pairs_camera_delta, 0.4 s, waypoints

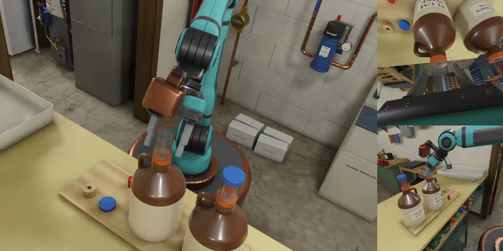R -54 45 774, -33 94 -3, 93 32 -18, 62. Camera 1591, 14 -78 -61

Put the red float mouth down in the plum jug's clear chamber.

position x=+15 y=-22 z=+50 grip=-18
